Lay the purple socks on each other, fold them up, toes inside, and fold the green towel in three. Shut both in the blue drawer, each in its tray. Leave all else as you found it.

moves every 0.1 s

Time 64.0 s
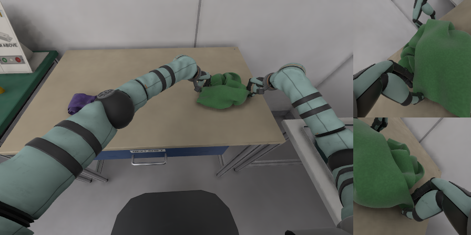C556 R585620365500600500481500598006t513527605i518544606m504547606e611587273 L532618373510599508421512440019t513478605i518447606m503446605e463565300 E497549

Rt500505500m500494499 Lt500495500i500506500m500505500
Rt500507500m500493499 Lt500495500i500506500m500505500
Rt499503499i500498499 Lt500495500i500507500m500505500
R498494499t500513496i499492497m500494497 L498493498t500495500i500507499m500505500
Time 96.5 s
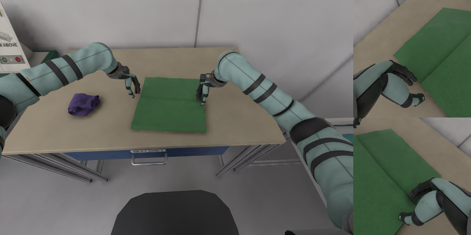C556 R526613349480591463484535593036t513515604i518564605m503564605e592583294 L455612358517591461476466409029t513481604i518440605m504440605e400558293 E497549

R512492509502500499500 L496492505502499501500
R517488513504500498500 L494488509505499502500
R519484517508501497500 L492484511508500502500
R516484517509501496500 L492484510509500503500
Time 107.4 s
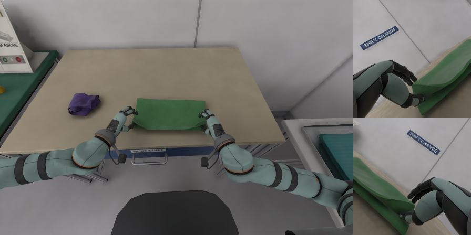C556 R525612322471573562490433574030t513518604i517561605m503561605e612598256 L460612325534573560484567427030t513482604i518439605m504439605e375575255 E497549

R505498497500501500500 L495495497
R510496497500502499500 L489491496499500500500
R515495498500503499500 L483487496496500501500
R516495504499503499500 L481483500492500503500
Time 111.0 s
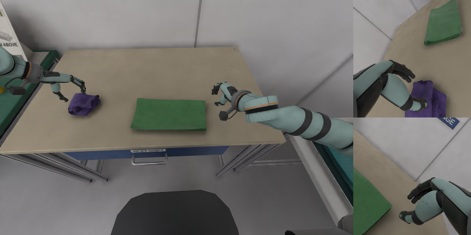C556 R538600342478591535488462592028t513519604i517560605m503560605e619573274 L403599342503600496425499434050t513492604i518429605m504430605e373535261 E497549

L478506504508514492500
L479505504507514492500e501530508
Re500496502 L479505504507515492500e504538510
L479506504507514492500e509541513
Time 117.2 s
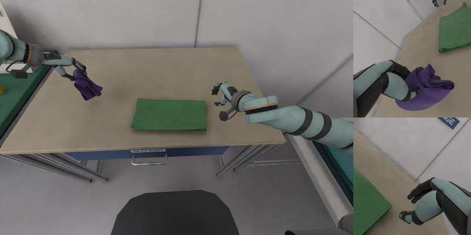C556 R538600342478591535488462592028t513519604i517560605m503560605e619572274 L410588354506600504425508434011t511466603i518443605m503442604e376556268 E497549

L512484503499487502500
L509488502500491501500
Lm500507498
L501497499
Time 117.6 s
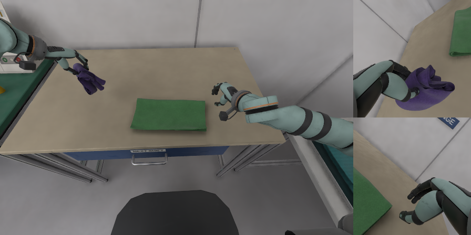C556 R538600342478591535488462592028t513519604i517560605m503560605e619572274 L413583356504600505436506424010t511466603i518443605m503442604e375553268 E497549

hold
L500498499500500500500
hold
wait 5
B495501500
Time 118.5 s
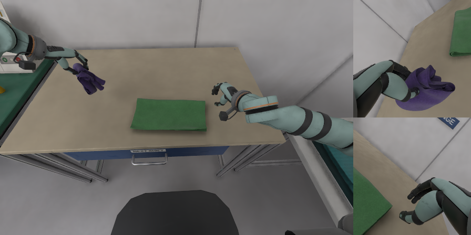C556 R538600342478591535488462592028t513519604i517560605m503560605e619572274 L413583356504600504435506424010t511466603i518443605m503442604e376553268 E497549

B484502499
B472504499
L500495492 B461506499
B452508499
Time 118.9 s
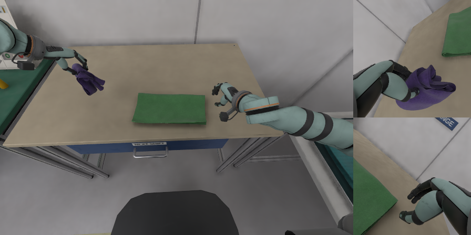C557 R538601340478591534488463592028t513519604i517560605m503560605e619572272 L413583354504600504435505424010t511466603i518443605m503442604e375552265 E497549

B445509499
B440510498
B438510498
B438510498
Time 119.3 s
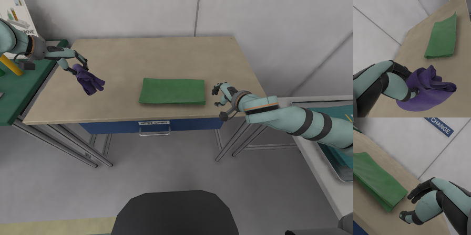C556 R538600341478591535487462592028t513519604i517560605m503560605e620572274 L413583355504600504435506424010t511466603i518443605m503442604e376552268 E497549

B440510499
B444509499
B452508499
B461507499
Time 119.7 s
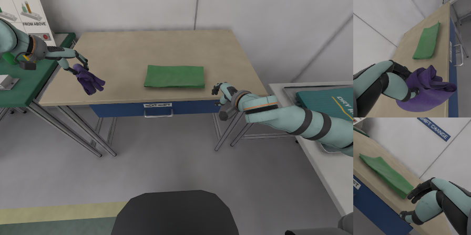C556 R538600342478591535488462592028t513519604i517560605m503560605e619573276 L413583356504600505435506424010t511466603i518443605m503442604e376553270 E497549

B472505499
B484502499
hold
hold
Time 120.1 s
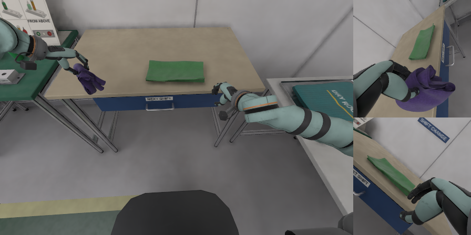C556 R538600343478591535488462592028t513519604i517560605m503560605e619573276 L413583356504600505435506424010t511466603i518443605m503442604e376553270 E497549

hold
hold
hold
hold
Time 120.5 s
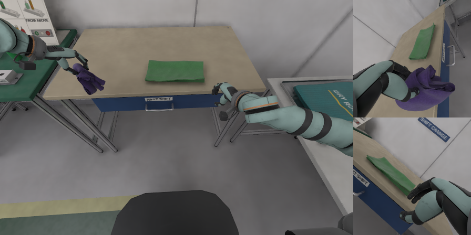C556 R538600341478591534488462592028t513519604i517560605m503560605e619572274 L413583355504600504435506424010t511466603i518443605m503442604e375552267 E497549

hold
hold
hold
hold
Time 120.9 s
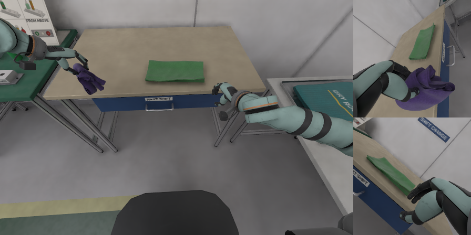C556 R538601342478591534488462592028t513519604i517560605m503560605e619572274 L413583356504600504435506424010t511466603i518443605m503442604e376553268 E497549

hold
hold
hold
R493504501500499500500t500495500i500505500m500505500 L501498498500498500500
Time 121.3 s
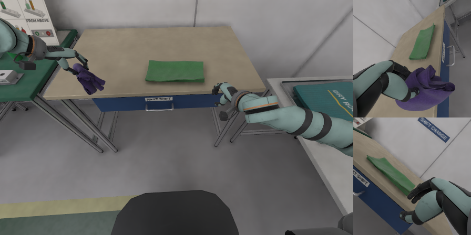C556 R538600342478591535488462592028t513519604i517560605m504560605e619572274 L413583355504600504435506424010t511466603i518443605m503442604e376553268 E497549

R484509504501498501500 L502498496500495500500
R473516506501496502500t500496500 L503499494499491500500
R465522508502495502500 L503499492499489500500
R460524509502494502500 L503498491499487501500
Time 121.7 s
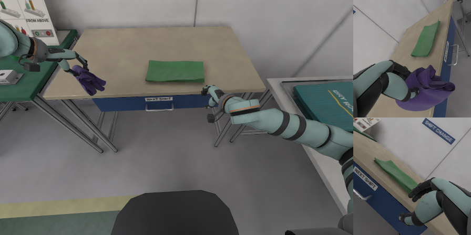C556 R527608345474590535484461590038t513514604i517565605m503565605e611582279 L414583353503600504445505417010t510466603i518443605m503442604e374551265 E497549

R458525510502494502500e467523515 L504498490499487501500
R458526510503494502500e467520514 L504497490499487500500
R458526510503494502500 L504497491498486500500
R459526510502494503500 L505498491498487500500i499513496
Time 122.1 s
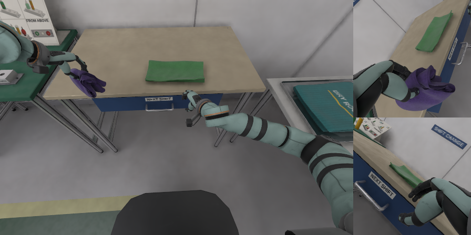C556 R508620350469588535476457587038t513514604i517565605m503565605e596591285 L415583350502600502464503407010t510466603i518444605m503442604e372547262 E497549

R459526510502494503500 L505498491499487501500
R459525510502494502500 L504499491499487501500
R462523509502494502500e464508509 L504498491499488500500
R471518506502496502500e472505507 L503497493499490500500i499513496
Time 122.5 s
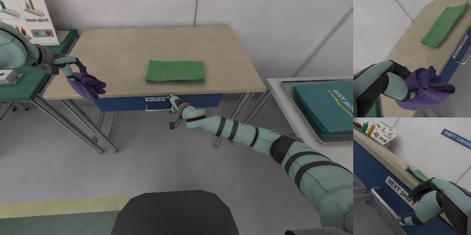C556 R490631355463587534470454584038t513514604i517565605m503565605e581597288 L417583346501600501482501402010t509466603i518444605m503442604e372544261 E497549

R481512504501497502500e480504503 L503498495499493501500
R491504502e489502501
Re496500501
R501499499
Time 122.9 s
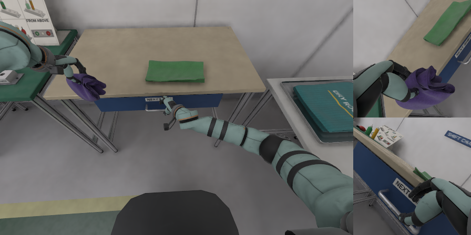C556 R485635356461586534469453583038t513514604i517565605m503565605e576598289 L418583345500600500488500401010t509466603i518444605m503442604e372544261 E497549

hold
hold
hold
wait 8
R499502500
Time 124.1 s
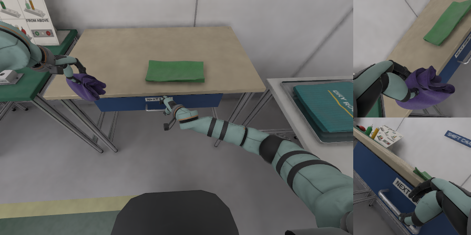C556 R485635356461586534469453583038t513514604i517565605m503565605e575598289 L418583345500600500488500401010t509466603i518444605m503442604e372544261 E497549

R497506502
R495512504
R493516507
R492518507
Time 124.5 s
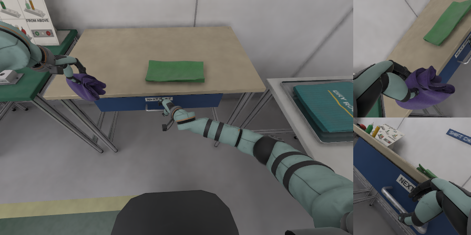C556 R482641358461586534469453583038t513514604i517565605m503565605e571600288 L417583345500600500488500401010t509466603i518444605m503442604e372544261 E497549

R492517507
R494513505
R497508502
R500503500
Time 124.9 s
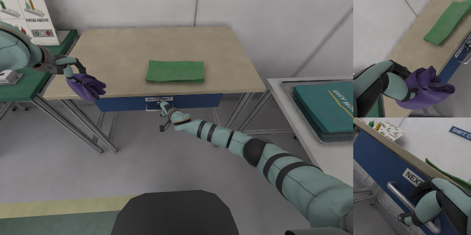C556 R479647361461586534469453583038t513514604i517565605m503565605e564602287 L418583345500600500488500401010t509466603i518444605m503442604e372544261 E497549

hold
hold
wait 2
R501498500
hold
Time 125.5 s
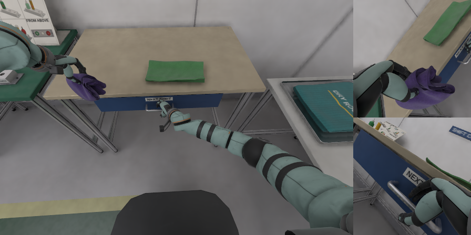C556 R479647361461586534469453583038t513514604i517565605m503565605e564602287 L418583345500600500488500401010t509466603i518444605m503442604e372544261 E497549

R501498500
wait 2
Rt500503500i500498500m500498500
Rt500505500i500496500m500496500
Rt500505500
Rt500504500i500496500m500496500
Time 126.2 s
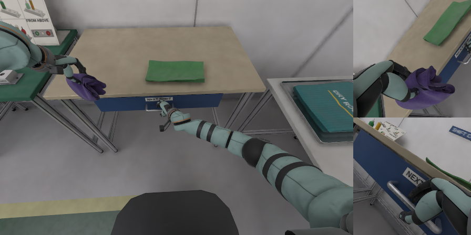C556 R479647361461586534469453583030t513518604i517561605m504561605e564602287 L418583345500600500488500401010t509466603i518444605m503442604e372544261 E497549

Rt500504500i500496500m500496500
Rt500504500i500496500m500496500
Rt500504500i500496500m500496500
Rt500504500i500496500m500496500
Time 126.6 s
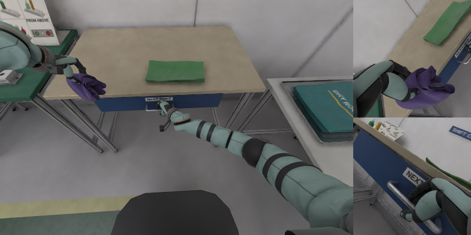C556 R479647361461586534469453583022t513522604i517557605m504557605e564602287 L418583345500600500488500401010t509466603i518444605m503442604e372544261 E497549

Rt500504500i500496500m500496500
Rt500504500i500496500m500496500
Rt500504500i500496500m500496500
Rt500504500i500501500m500496500
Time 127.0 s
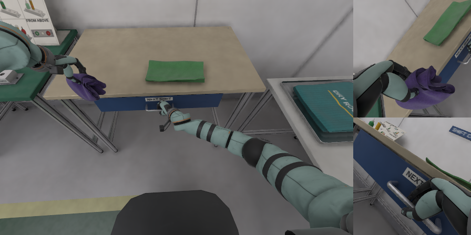C556 R479647361461586534469453583013t513527604i517554605m504552605e564602287 L418583345500600500488500401010t509466603i518444605m503442604e372544261 E497549

Rt500504500m500496500
Rt500504500m500496500
Rt500504500m500496500
Rt499504500m500496500
Rm500501500
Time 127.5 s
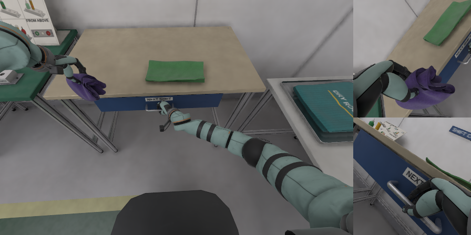C556 R479647361461586534469453583007t513532605i517555605m503548606e564602287 L418583345500600500488500401010t509466603i518444605m503442604e372544261 E497549

Rt500508497i500494499m500498499
Rt502515493i500490497m500496497
Rt502516493i500489497m500494497
R501497498t502518492i500488496m500493497
R501496491500499500500t502519491i499487495
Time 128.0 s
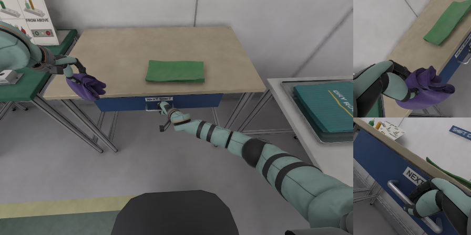C556 R479648361461586534469453583003t513534604i518553605m503546604e564602287 L418583345500600500488500401010t509466603i518444605m503442604e372544261 E497549

R502496482499499500500t502521490i499486495m501494497e510501498
R503496469498498500500t503523488i499484493m501493496e517504494
R503496460497497501500t503525487i500482493m501493496e520507489
R503495454497496501500t503525486i500481492m500492496e521507486
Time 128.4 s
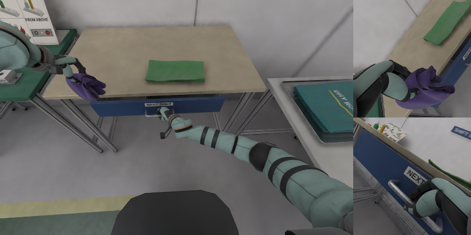C557 R480648349460587530467456583001t514536603i517553605m504545604e570604283 L418583344500600500488500401010t509466603i518444605m503442604e372543260 E497549

R503495453497496501500t503525486i500480492e519507485
R503495453497496501500t503526486e518507485
R503495454496496501500
R503495454496496501500
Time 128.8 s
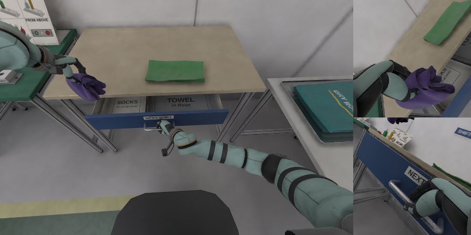C556 R481648332458588525463459584000t514535603i517553605m503543603e578608275 L418583345500600500488500401010t509466603i518444605m503442604e372544260 E497549

R503495453497496500500
R503495453497496500500e513504484
R503495453496496501500
R503495455496495501500
